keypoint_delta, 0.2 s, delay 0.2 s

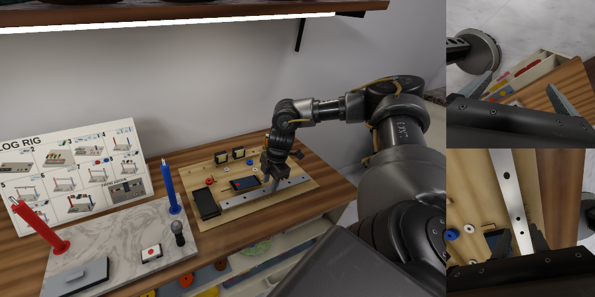R 174 570 508, -3 100 -1, 39 0 -92, 38. L -511 391 -103, 0 100 0, -91 0 42, 110. Base. Head -38 38. Camera 625, 0 62 78, 100 0 0

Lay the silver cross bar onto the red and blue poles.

R498526499496500512504501494 L500500500 B500500500
